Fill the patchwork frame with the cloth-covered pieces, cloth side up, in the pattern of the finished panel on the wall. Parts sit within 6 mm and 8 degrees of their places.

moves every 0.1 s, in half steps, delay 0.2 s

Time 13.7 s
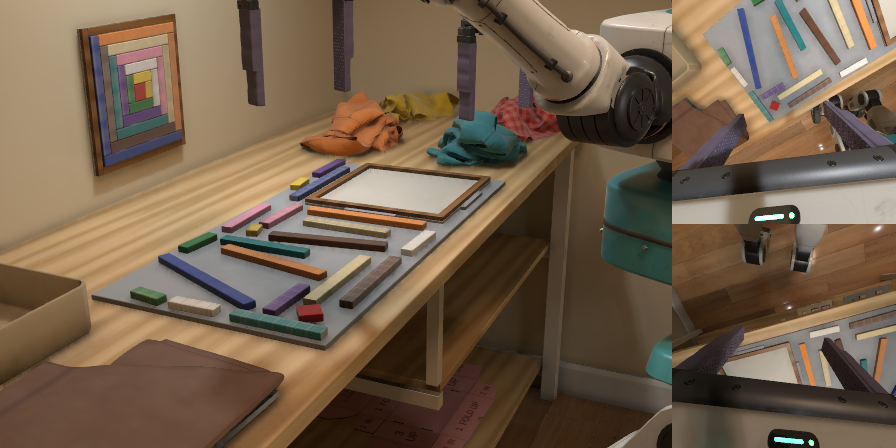C519 R564577591500600501422500438128e628520628 L489557532500600500578500562128e525510469

hold
B500500503
B500500510
B499500520
B499500530
L499500497 B499500539
R498500499 L499500497 B499500547
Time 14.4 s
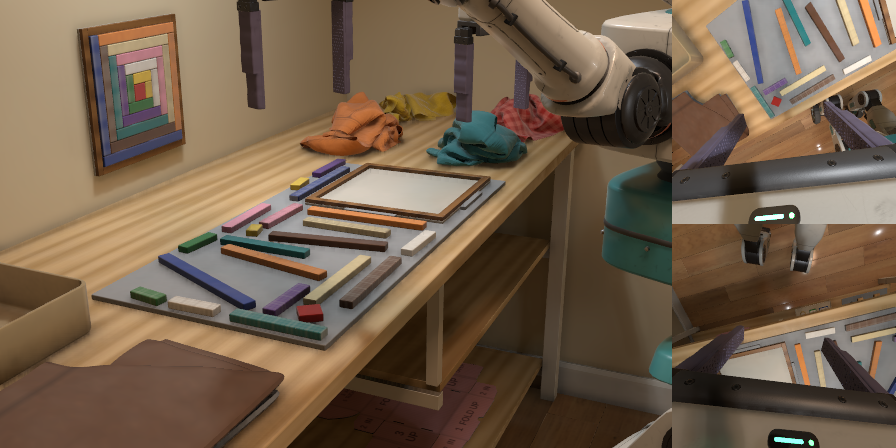C519 R561577587500600500425500434128e625520628 L489557525500600500575500566128e527510466

B499500555
L501500498 B499500562
R501500498 L501500498 B498500567
B498500572
B498500575
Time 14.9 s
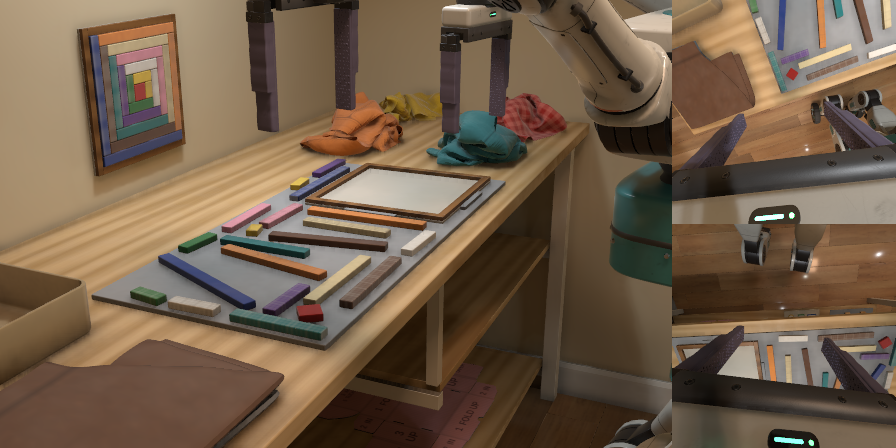C519 R551577571500600500440500420128e607520624 L493557495500600500560500580128e542510446

B498500578
B498500579
B498499578
B498499576
B498500574
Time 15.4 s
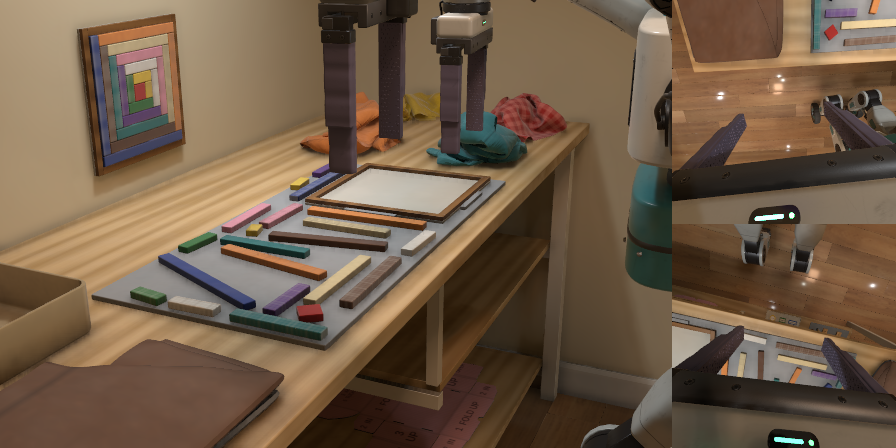C519 R544577543500600500466500406128e581520611 L510557454500600500534500594128e571511421

B499500570
B499500565
B499500559
B499500551
B499500543
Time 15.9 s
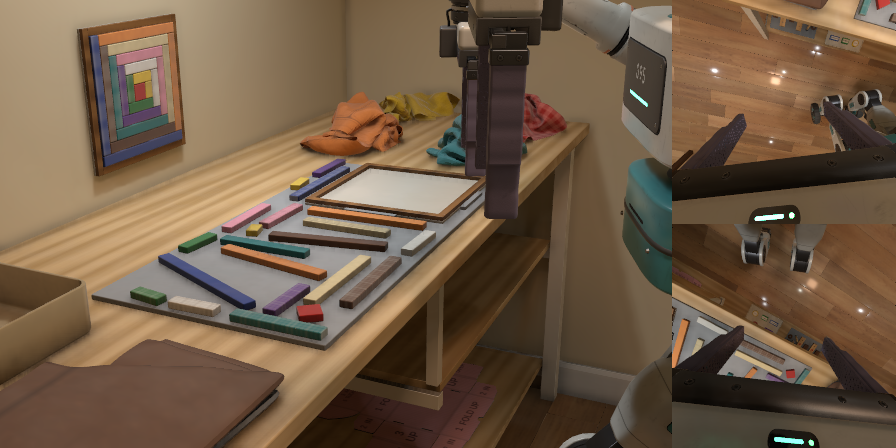C519 R544577518499600500492500400128e561520592 L536557423500600500508500600128e603511408

L499500502 B499500535
R499500502 B499500526
L499500502 B499500515
R499500502 L497500503 B501500506
B509500506
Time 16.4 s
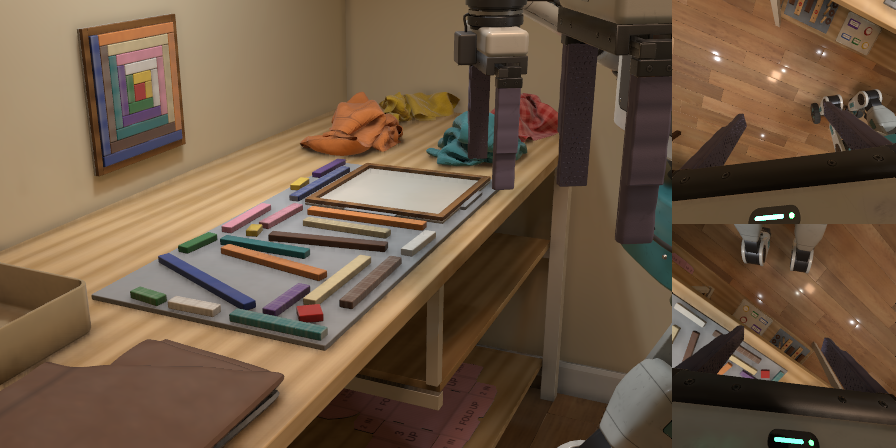C519 R546577505499600500506500400128e553520580 L552557410500600500494500600128e623510404

B524500513
B539501522
L497504497 B549501528
L499502497 B551501529
B545501526
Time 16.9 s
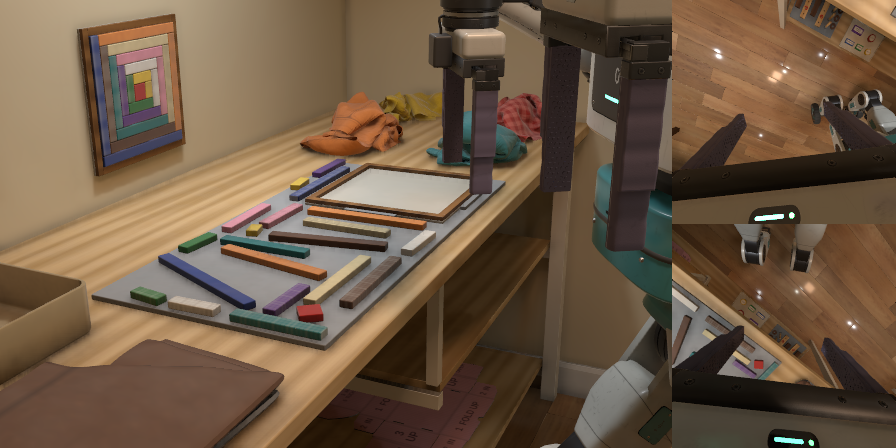C519 R536576500499600500512500401128e541520575 L546557405500600500488500599128e619510403

B533501519
B517501510
L504498502
hold
hold
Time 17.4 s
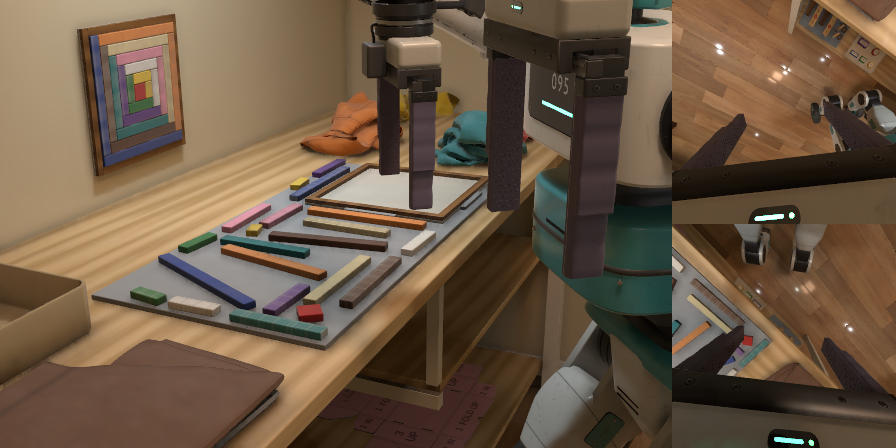C519 R519577490500600500519500402128e516520565 L536558396500600500481500598128e609510399

hold
hold
hold
R480508515500510500460
R457516531500520500460
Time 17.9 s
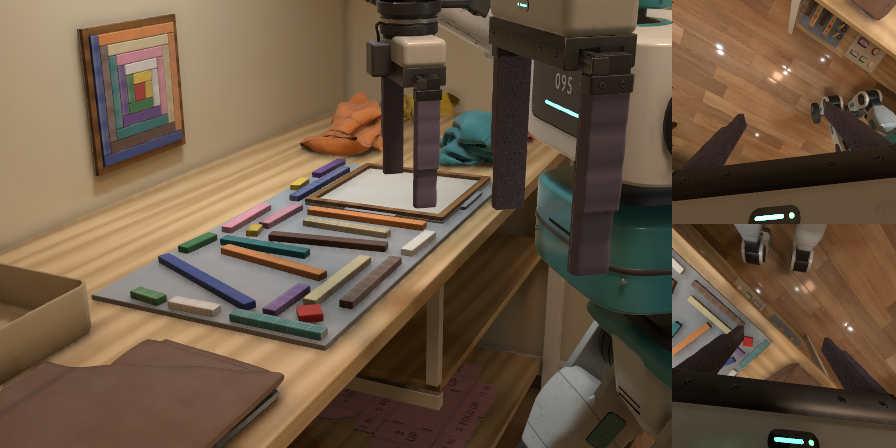C519 R520577491499600500519500402128e517520565 L537557397500600500481500598128e609510400

R440526545500526500460
R427532552500532500500
R423536557500536500500
R420538558500536500460
R423540557500534500460
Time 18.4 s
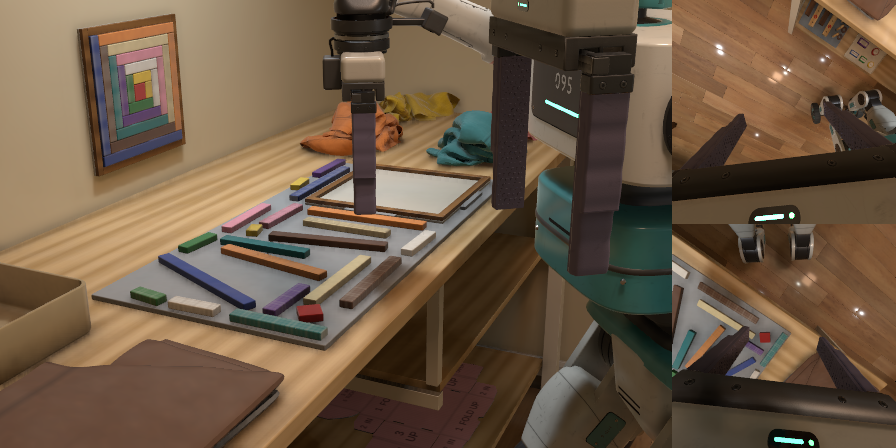C519 R505583501500600500495500400101e513523574 L537557397500600500481500598128e609510400

R423540557502534501460
R424540555502534501460
R424542555500534500470e497518531
R424544555500534500500
R427544554501534503500
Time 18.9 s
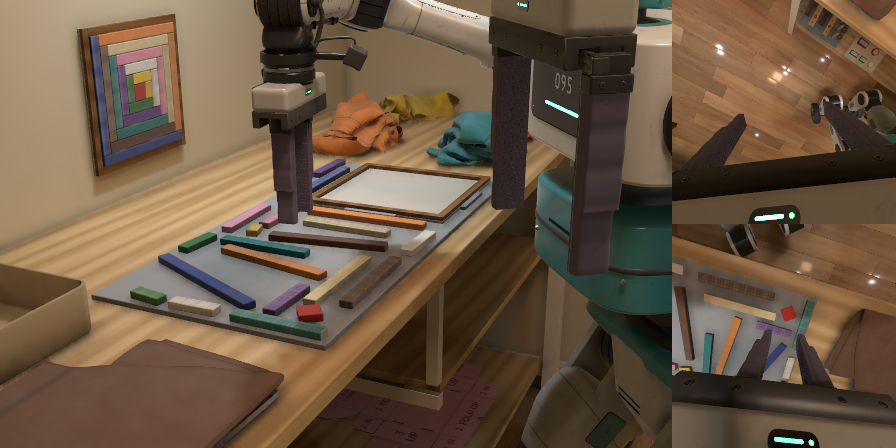C519 R484594517500600500463500407031e510531586 L537557397500600500481500598128e609510400

R427546554501534503500
R427548554500534500500
R426550552500532500500
R429548549499530502500
R443540542501526503500
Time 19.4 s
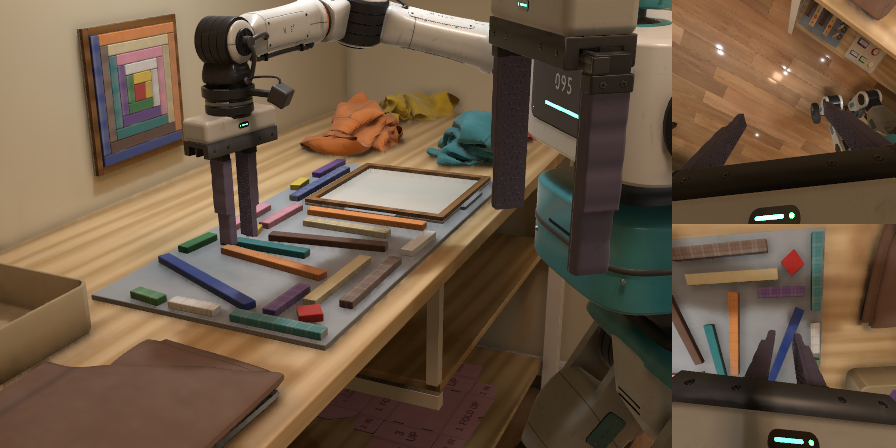C519 R463607532501600500435500424029e509538592 L537557397500600500481500598128e609510400

R459532532502520501500
R478516514
R492504503499502502500
hold
hold
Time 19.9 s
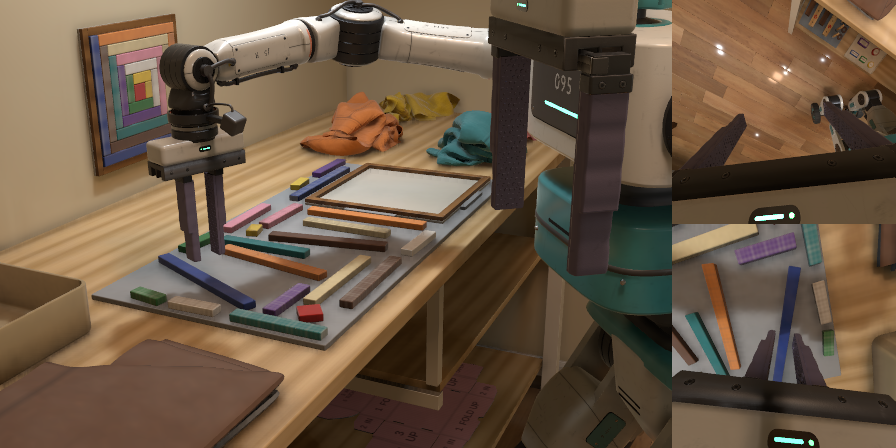C519 R452615541501600500422501437029e508544590 L537557397500600500481500598128e609510400

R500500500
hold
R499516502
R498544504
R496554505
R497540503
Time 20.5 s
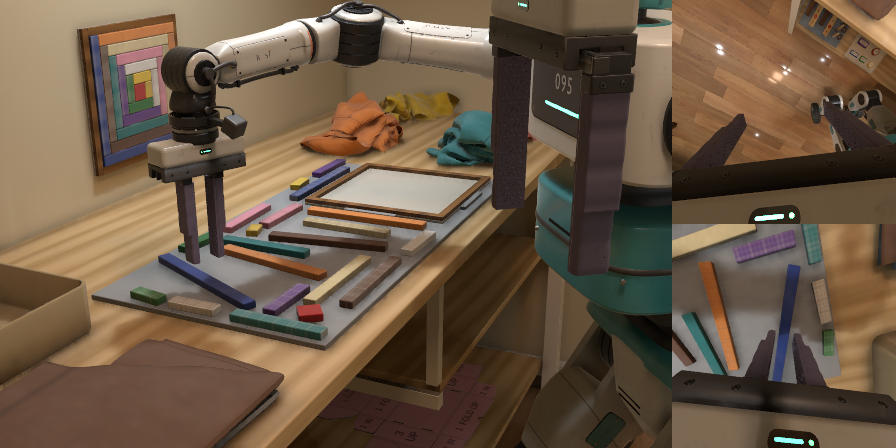C519 R451618541500600500422500437029e507545591 L537557397500600500481500598128e609510400

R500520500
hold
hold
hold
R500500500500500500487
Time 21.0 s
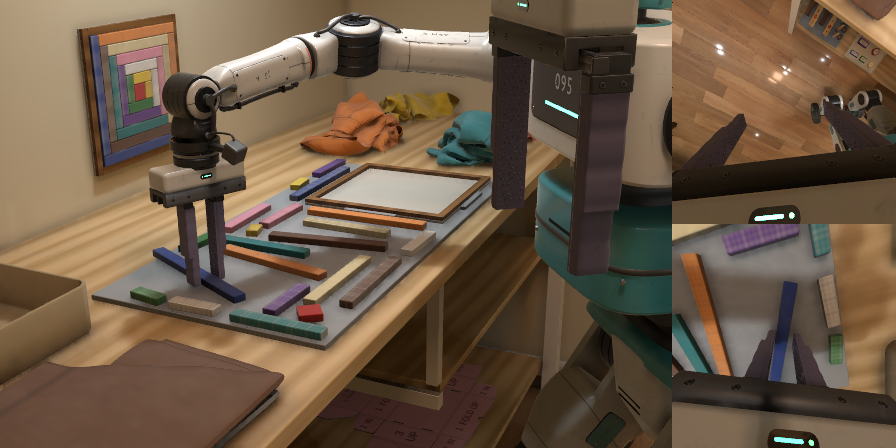C519 R451625541500600500422500437029e507549591 L537557397500600500481500598128e609510400

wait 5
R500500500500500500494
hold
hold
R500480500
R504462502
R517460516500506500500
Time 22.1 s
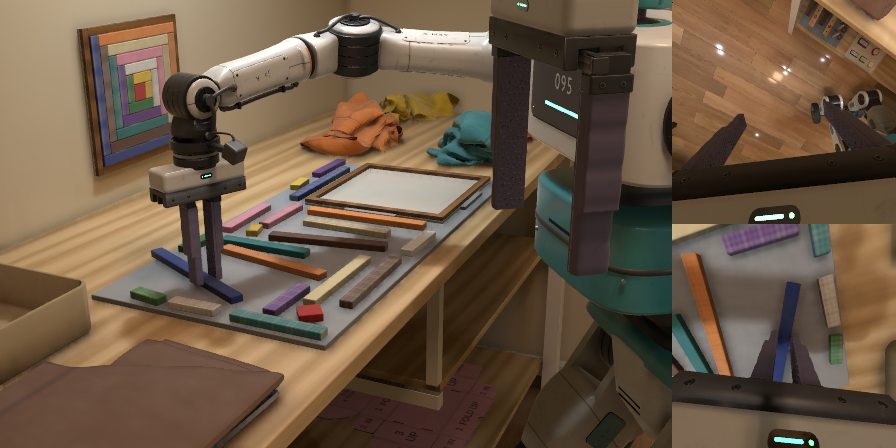C519 R451625541500600500422500437020e507549591 L537557397500600500481500598128e609510400

R534468536501512498500
R551476556501520498500
R567484570500524500500e535474597
R573488575500526500500
R575492576501528498500
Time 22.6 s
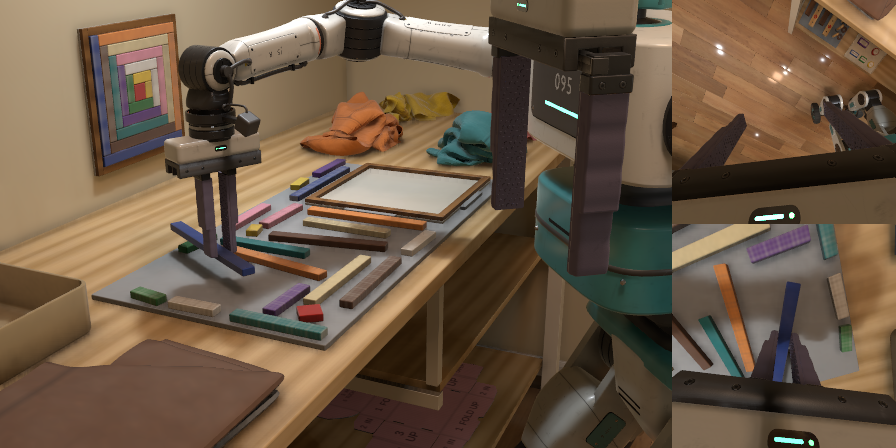C519 R458616549500600500417500444020e510543603 L537557397500600500481500598128e609510400

R575496576502528496500
R575496576501528498500
R576496574501528498500
R578498575501528498500
R576500574501528498500
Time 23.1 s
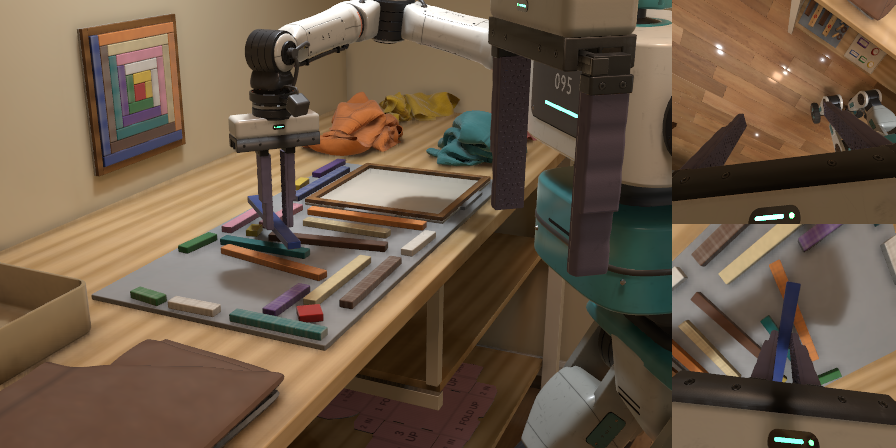C519 R478614570499600500405499467020e525541629 L537557397500600500481500598128e609510400

R578500575501528498500
R578500573501528498500
R579500572501526498500
R577502573502526496500
R578502573502528496500
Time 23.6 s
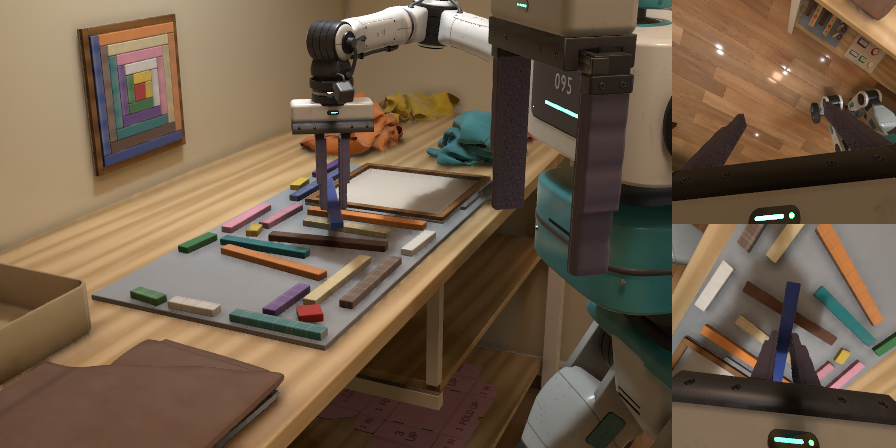C519 R500614590499600500400499494020e547548649 L537557397500600500481500598128e609510400

R579502572501528498500
R580504570501526498500e614562515
R580504570501526498500e616566502
R581506568501526498500e622550492
R582508571501526498500e629518482
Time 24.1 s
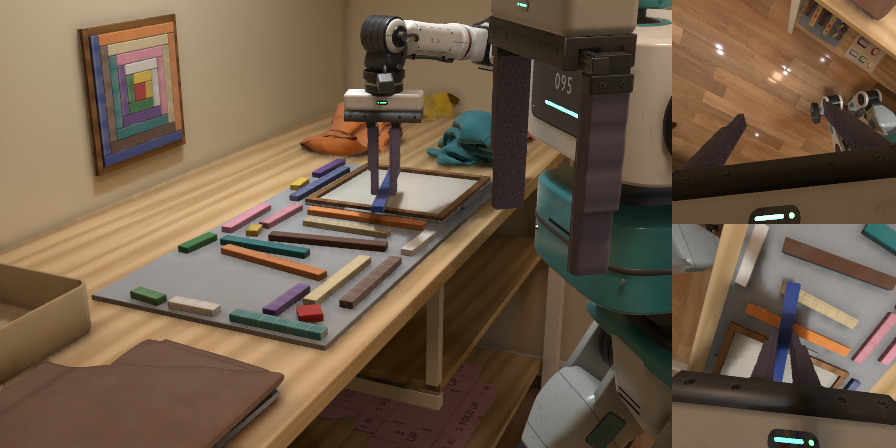C519 R522615609499600500402499519020e578562658 L537557397500600500481500598128e609510399

R578506569501526498500e631492474
R566506557503522497500e605476473
R549506542503516497500e579468477
R525504522e543478487
R507500508
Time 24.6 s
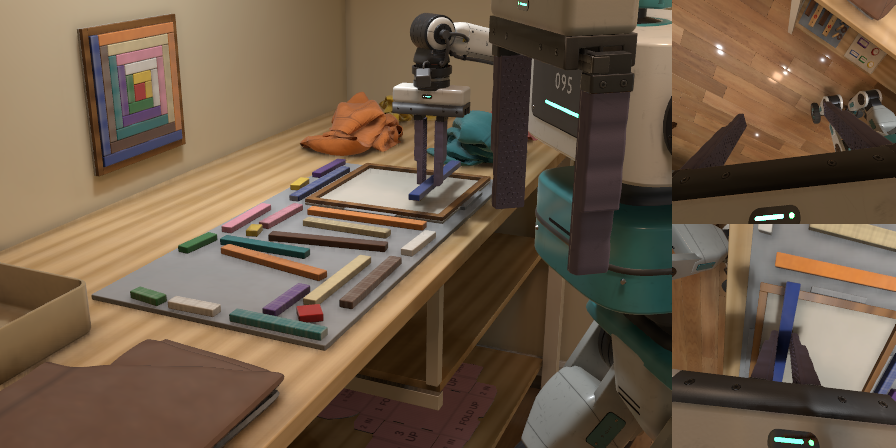C519 R543616627500600499409500542020e612566653 L537557397500600500481500598128e609510400

hold
hold
R502522501503502499500e504484500
R502542501505502498500e502470501
R497530497505500498500e493474506
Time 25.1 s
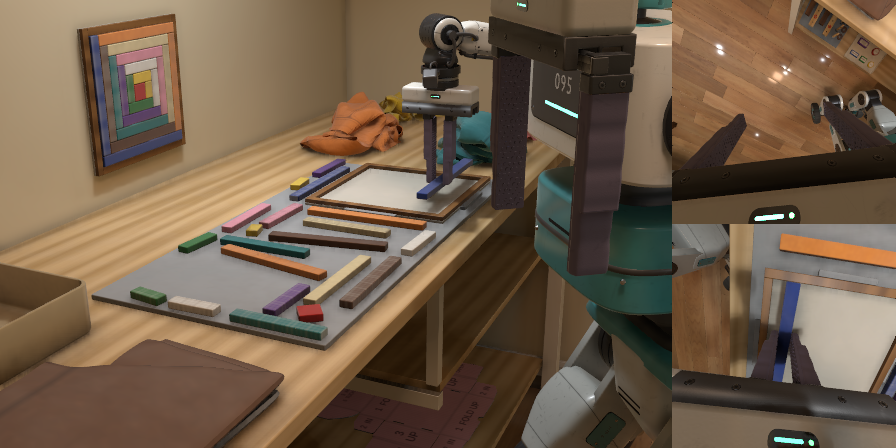C519 R546617630500600500411500545020e617563651 L537557397500600500481500598128e609510400

R495510491e493492506
R496506494497500503500
R499508497491500505510
R500508500
R502504501
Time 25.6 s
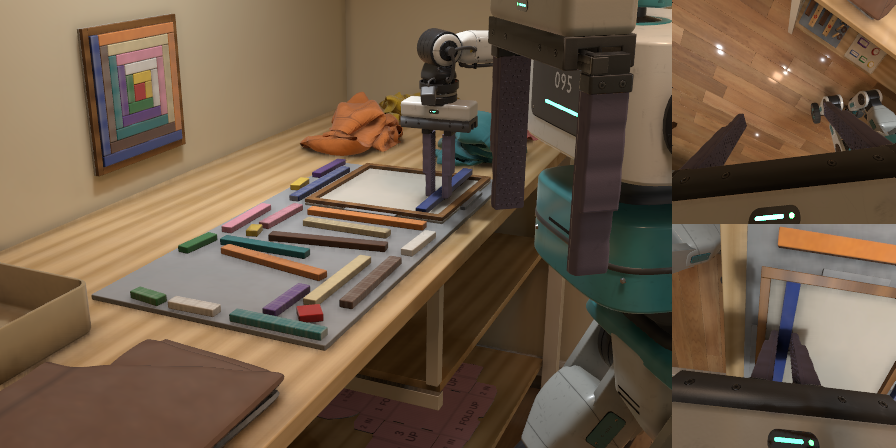C519 R546623629501600503411500545020e616559651 L537557397500600500481500598128e609510399

hold
hold
hold
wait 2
R503498508497500492500
R508498517493500486500
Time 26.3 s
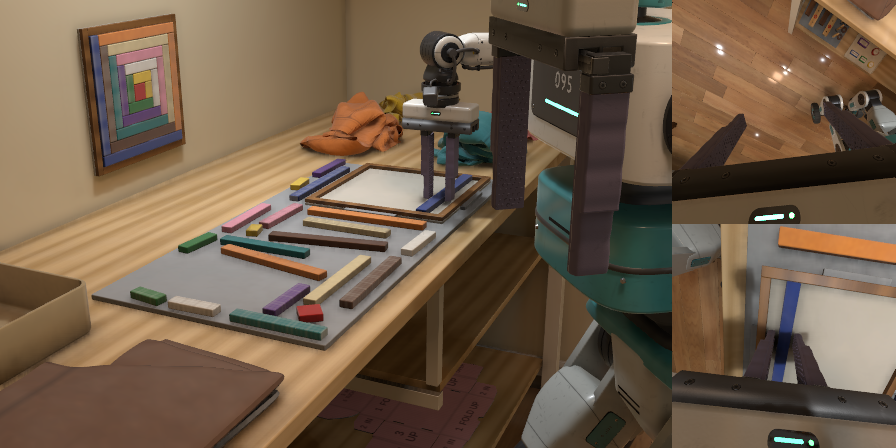C519 R546624629500600500411500546030e618560650 L537557397500600500481500598128e609510399

R509498519490500482500
R510496518490500482500
R510496518492500483500
R510498518492500483500e477484511
R510498516492500483500e474474508
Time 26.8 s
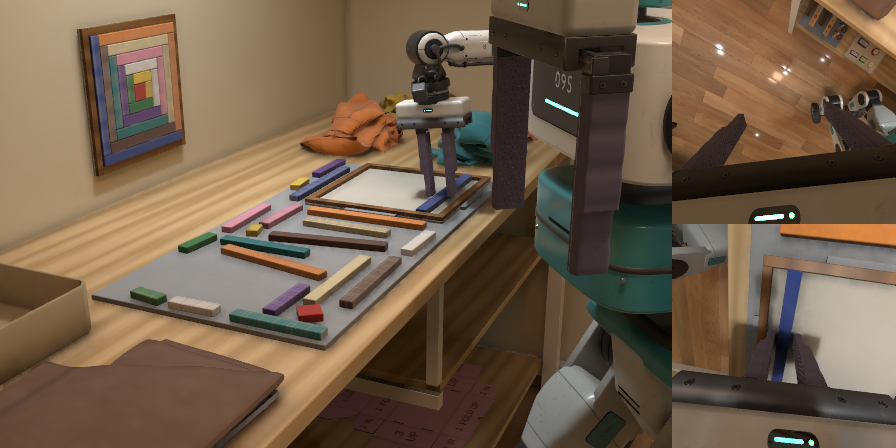C519 R548624633512599493412514545030e613558653 L537557397500600500481500598128e609510399

R513498515492500483500
R521498503
R528500491499500497500
R526500488
R518500490e514486493
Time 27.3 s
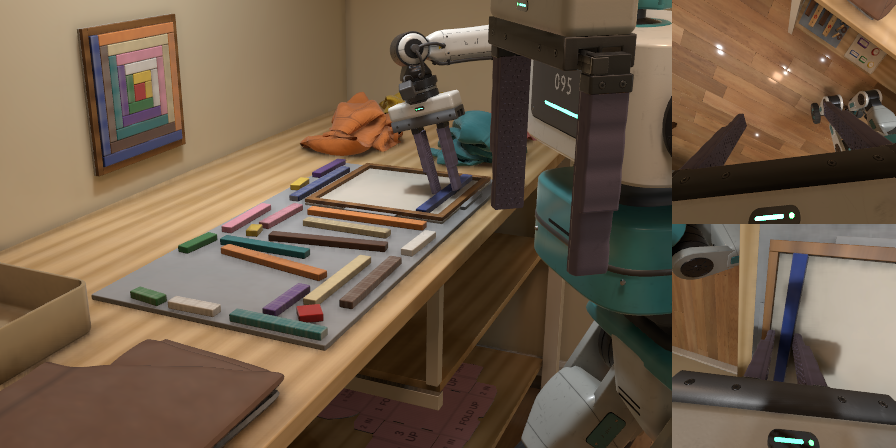C519 R551623637526596487415529544030e609554654 L537557397500600500481500598128e609510400

R509500495
hold
hold
R494498504
R489494506
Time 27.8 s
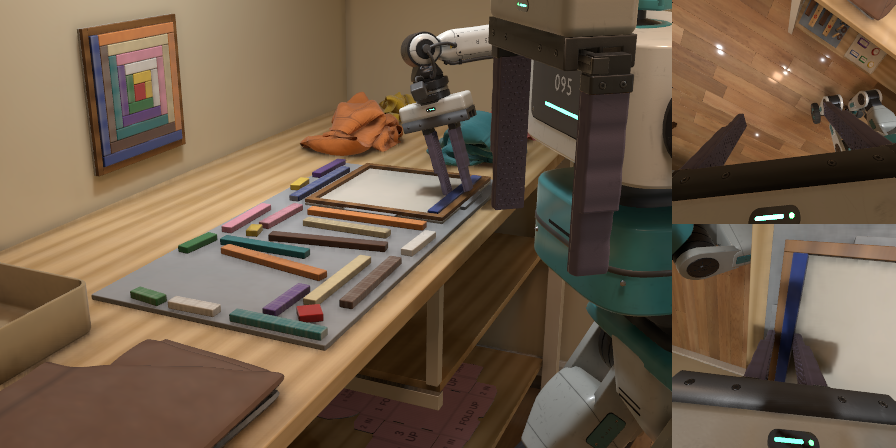C519 R556623635526596487415529544030e613552653 L537557397500600500481500598128e609510400

R489480506e488486503
R486468507e489480504
R468470507501500503500e474486508
R447480511502500505500e457496513
R423486515505500509500e440506516
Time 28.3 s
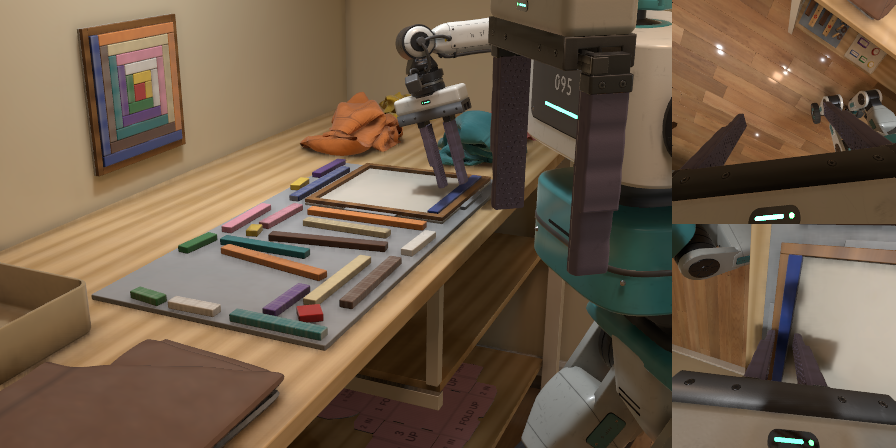C519 R553619636526596487415529544030e610550654 L537557397500600500481500598128e609510400

R406488518506500511500e426510517
R399492519506500511500e423516515
R397496519506500511500
R397498519508500512500
R397500519508500512500
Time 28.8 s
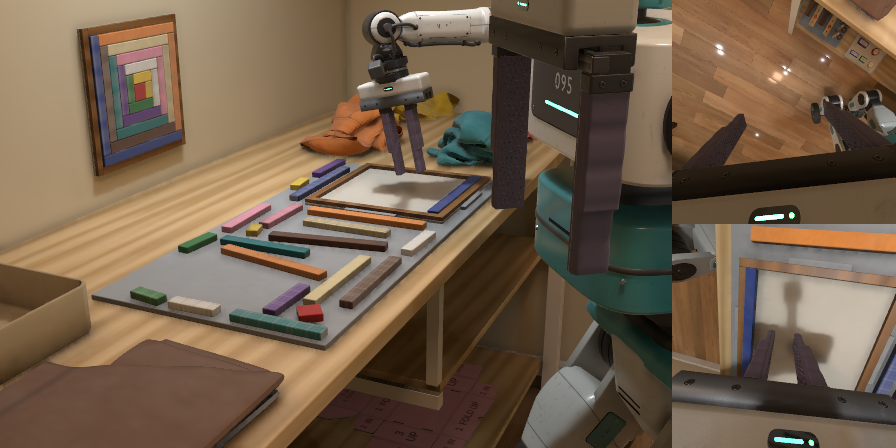C519 R531615640518598490413521544030e593551658 L537557397500600500481500598128e609510400

R398504521508500512500
R398506521507500514500
R396508520507500514500
R400510520506500511500
R417512517507500510500
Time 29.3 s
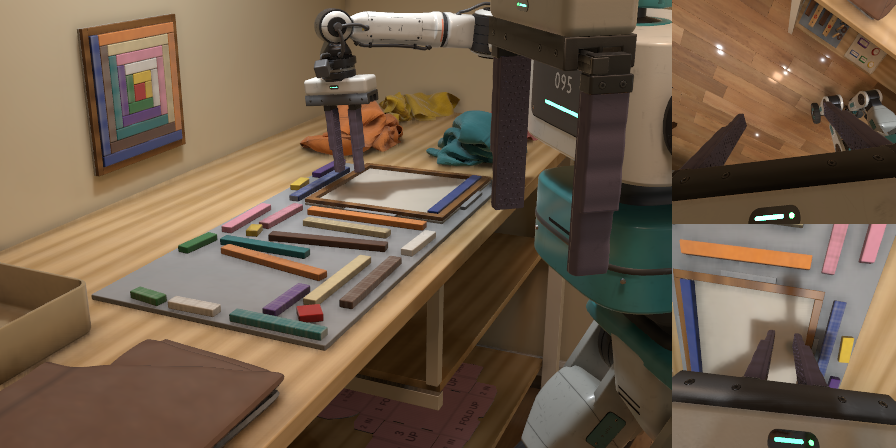C519 R503615645508600496411509545030e572554658 L537557397500600500481500598128e609510399

R440510512505500509500
R468506507
hold
hold
R502500501502500501500
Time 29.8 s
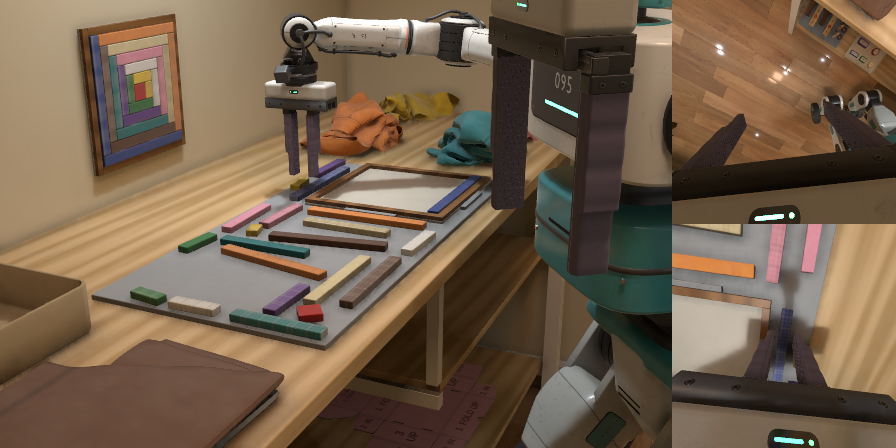C519 R483617649501600499411501546030e558556654 L537557397500600500481500598128e609510399

hold
R500504500
R500522500
R501540498
R501540498
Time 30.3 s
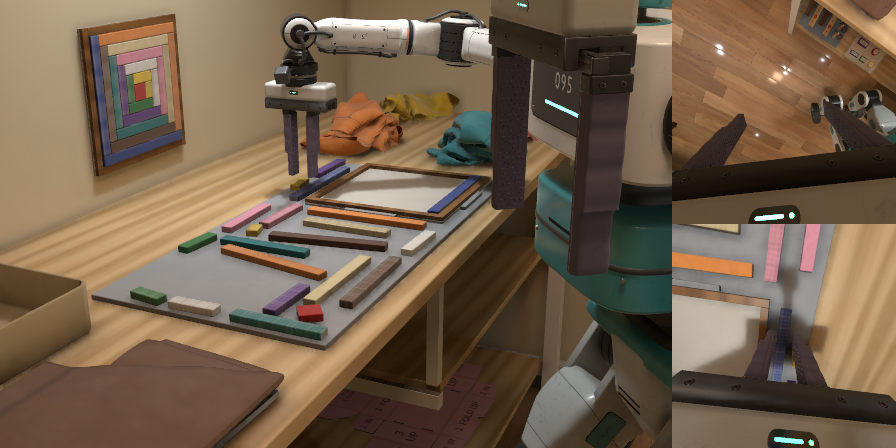C519 R483618649500600500411500546030e558556654 L537557397500600500481500598128e609510399

R500526500
R500512500
hold
hold
R500500500500500500484
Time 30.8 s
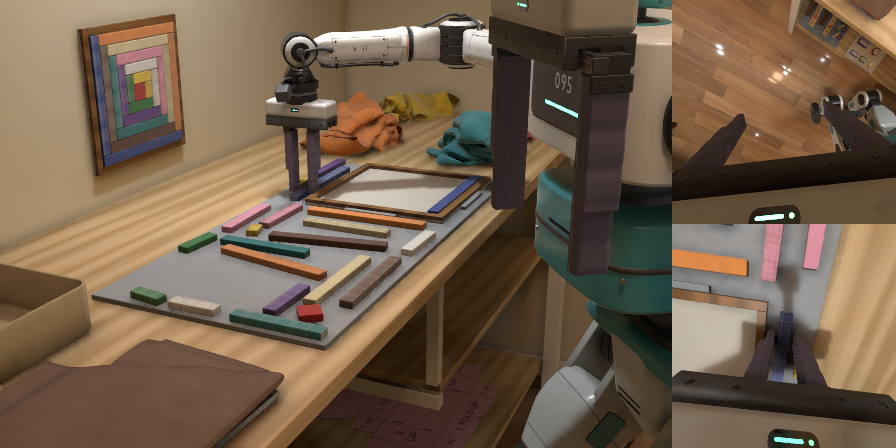C519 R483625649500600500411500546030e558557654 L537557397500600500481500598128e609510400

hold
hold
hold
hold
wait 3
R502480501500500500492
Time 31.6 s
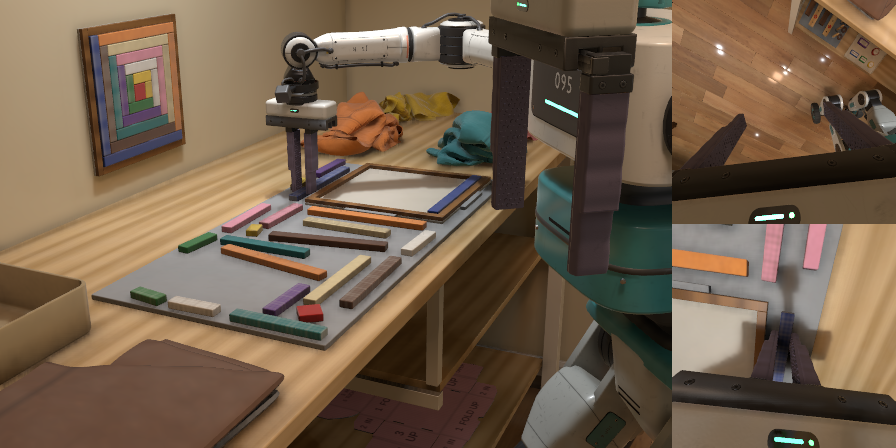C519 R483626649500600500411500546020e558557654 L537557397500600500481500598128e609510400

R502464501
R503468497500508500500
R507482494500520500500
R510488492500528500500
R515488491500534500500
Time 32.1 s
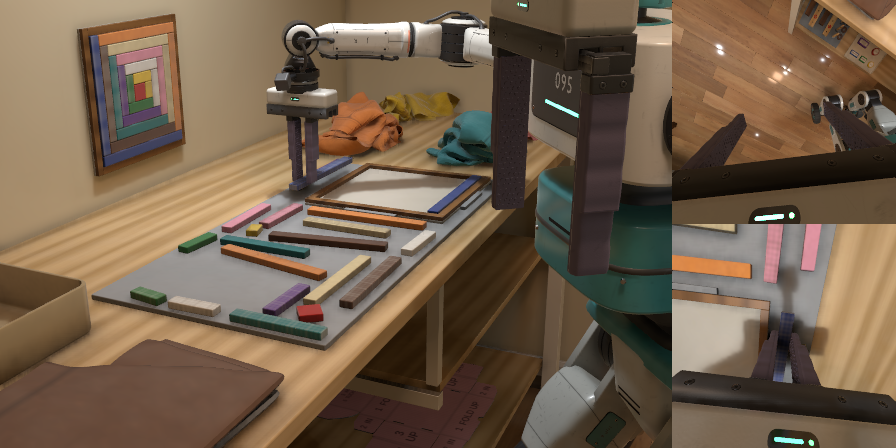C519 R484620648500600500413500550020e559557654 L537557397500600500481500598128e609510400

R515488491500536500500
R513490491500536500500
R514492489500536500500
R516494490500536500500
R516494490498536499500
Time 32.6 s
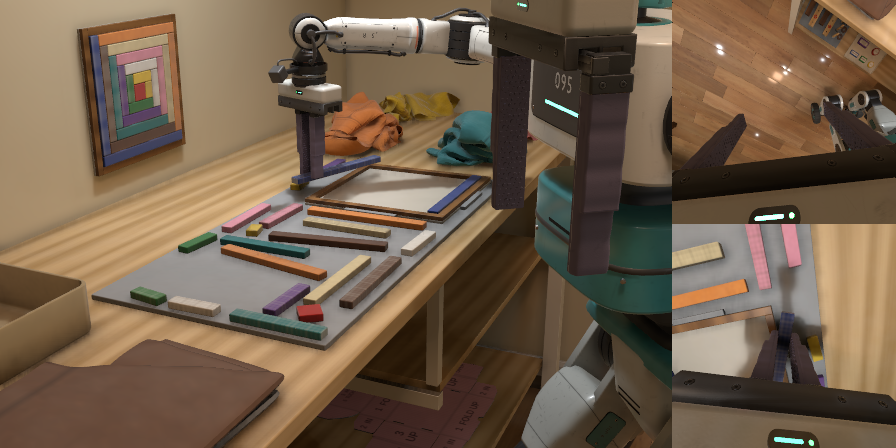C519 R488617646499600500434499575020e562556656 L537557397500600500481500598128e609510400

R514496489498536499500
R514496489501536498500
R516496490501536498500
R515498491500536500500
R515500491500536500500
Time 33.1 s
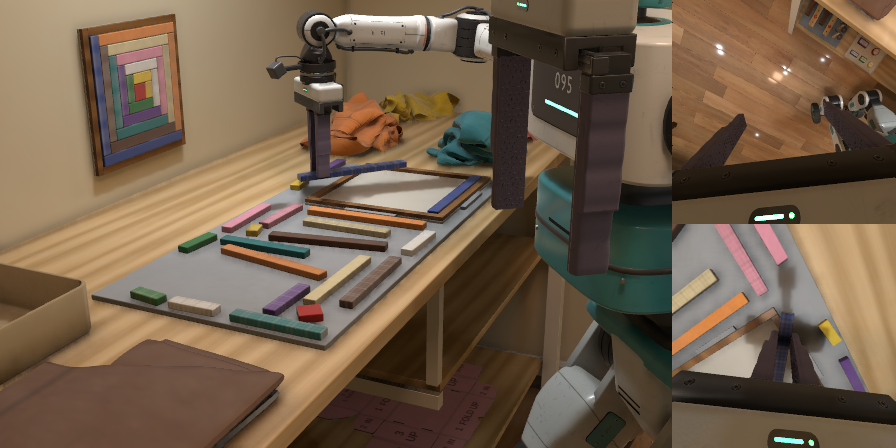C519 R492615643500600500464500593020e565555656 L537557397500600500481500598128e609510400

R514502489500536500500
R514502489500536500500
R515502491500536500500
R515502491498536499500
R514504489498536499500
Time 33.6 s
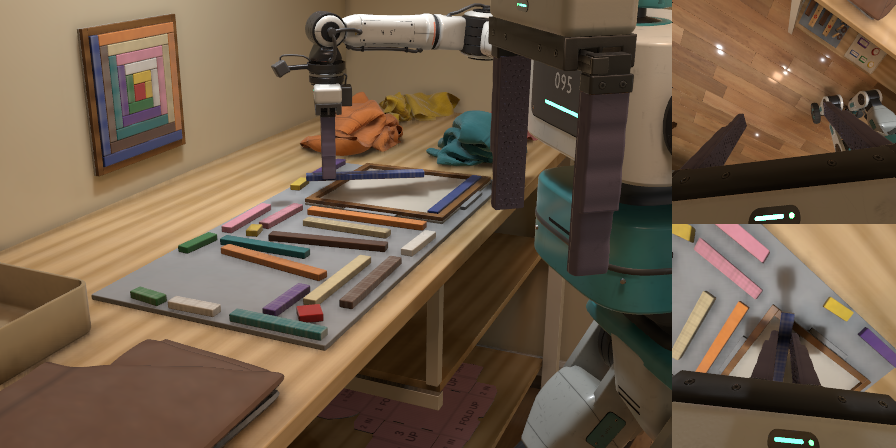C519 R496616640500600500499500600020e569554657 L537557397500600500481500598128e609510400

R514504489500536500500e509502504
R516504490501536498500e510504502
R515504491500534500500e511502505
R512506492500528500500
R510506493500522500500
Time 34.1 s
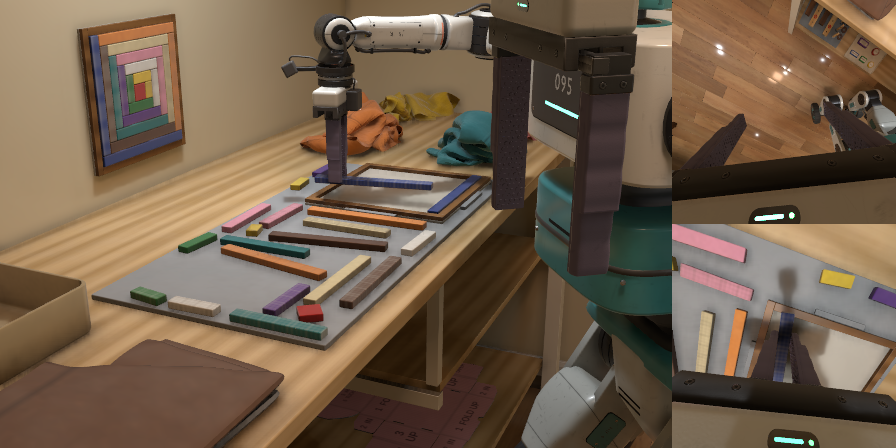C519 R500617637500600500533500594020e572554658 L537557397500600500481500598128e609510400

hold
R501500498500504500500
hold
hold
R497514501
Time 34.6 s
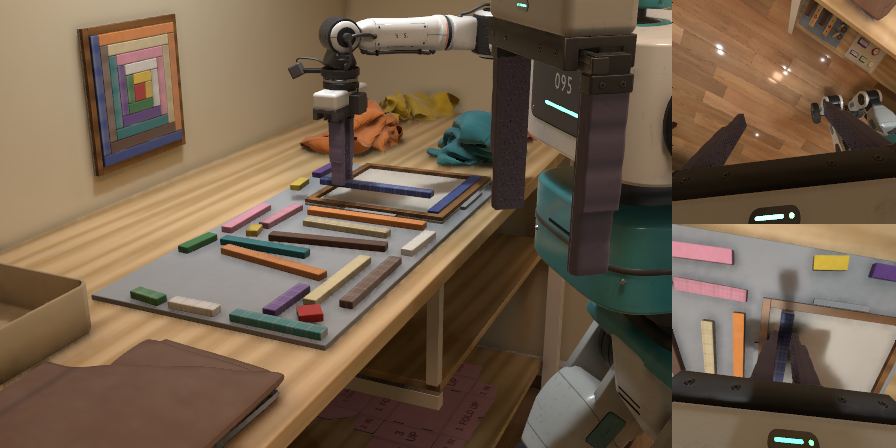C519 R502618636500600500546500589020e574554658 L537557397500600500481500598128e609510400

R497528501501500503500
R503522499
R508508497
R505510498
R503516499499500497510
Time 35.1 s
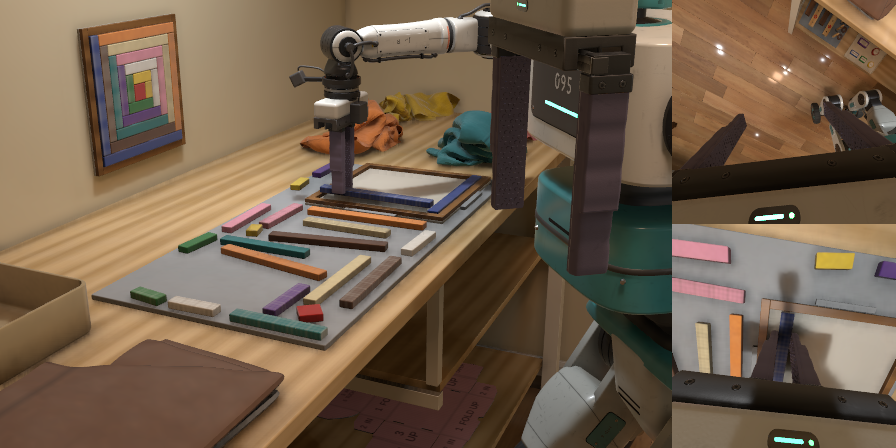C519 R502622636498600501546500589020e574554658 L537557397500600500481500598128e609510400

R500516500499500497500
R499510502
hold
hold
R498498499500500500500
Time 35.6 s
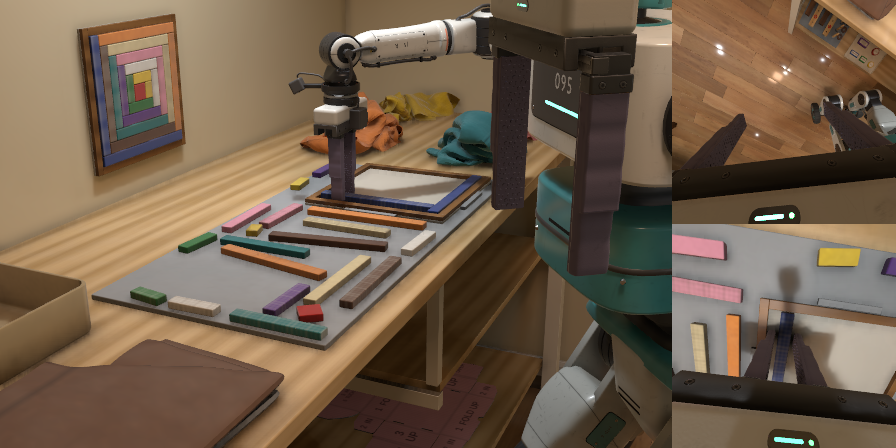C519 R502625636500600500546500589030e574554658 L537557397500600500481500598128e609510400

hold
hold
hold
R514500493492500503500
R529498485485500509500
R536496484482500510500
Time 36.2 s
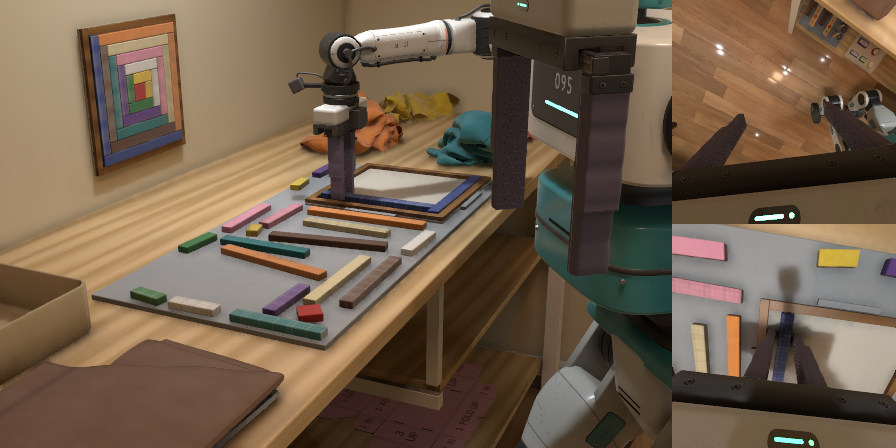C519 R502624636500600499546501589030e574554658 L537557397500600500481500598128e609510400

R534496483482500510500
R533496482483500508500
R533496480483500508500
R533496480482500510500e556504493
R530496478483500508500e550506492
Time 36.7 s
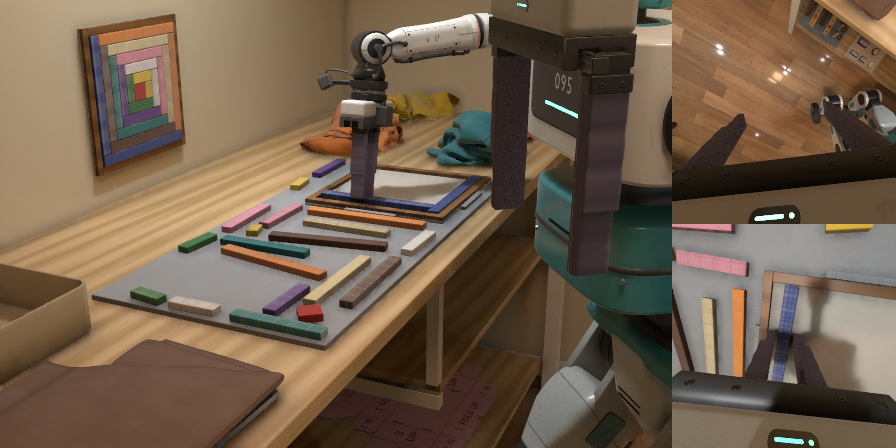C519 R512623631491598483545519587030e589551658 L537557397500600500481500598128e609510400

R512498475489500504500
R493500472
R488500474
R490500482
hold
